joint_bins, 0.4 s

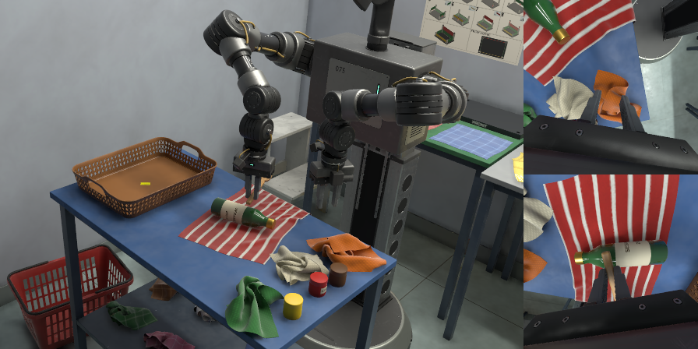R joints 112 4 -126 104 -51 14 -18, 486 -72 101, 0 1 -100, 43 -90 -1, 13. L joints 108 19 -109 129 -69 5 78, 400 131 132, 0 0 -100, -86 51 0, 34. Torso joints 706. Base. Camera 1591 918 947, -67 -58 -47, -68 73 7

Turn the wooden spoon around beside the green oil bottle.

127 121 127 115 128 135 66 0 129 128 128 128 128 129 128 79 127 128 128 128
